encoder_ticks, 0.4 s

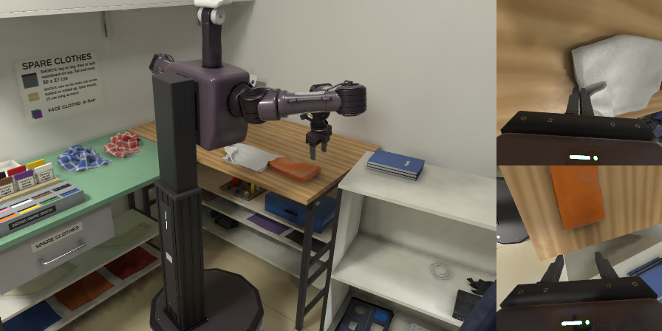R joints 107 55 -112 121 -66 -6 60, 458 -182 964, 23 12 -97, 97 5 24, 60. L joints 94 84 -124 105 -51 10 -59, 385 362 834, 7 -33 -94, 18 -92 34, 3. Torso joints 751. Base. Camera -772 -1220 1661, 57 70 -43, 78 -63 2
3263,2673,770,3421,1300,1985,2732,60,3120,3001,640,3240,1471,2163,1372,3,751,0,0,2048

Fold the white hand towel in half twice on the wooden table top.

3263,2673,770,3421,1300,1985,2732,60,3115,2998,637,3237,1479,2163,1372,0,751,0,0,2048
